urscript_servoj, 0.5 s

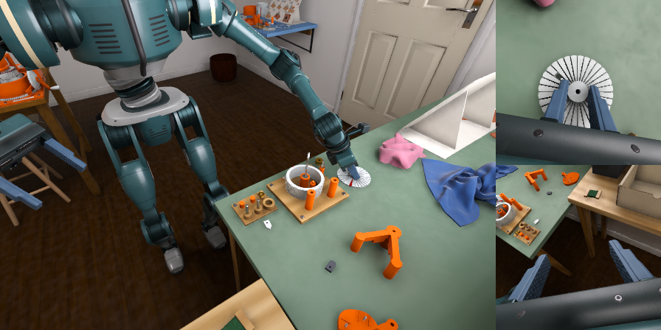R joints -4 81 -1 134 -103 43 5, 417 -237 283, 58 50 -64, 65 -76 -1, 81. L joints 30 46 -43 75 -159 70 83, 521 475 22, 30 45 -84, 84 -54 1, 27. Torso joints 413. Base. Camera 849 -111 570, -65 38 -65, 53 85 -3
servoj([-0.0678, 1.4052, -0.0219, 2.3416, -1.8053, 0.7487, 0.0807]) # right
rq_move(67) # right
servoj([0.5209, 0.8087, -0.7466, 1.3103, -2.7717, 1.2214, 1.4463]) # left
rq_move(193) # left
set_torso([0.413])
set_base([0.000, 0.000, 0.0000])

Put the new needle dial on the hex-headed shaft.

servoj([0.4789, 1.0325, -0.7420, 1.6208, -2.5799, 1.1148, 1.1327]) # left
rq_move(255) # left
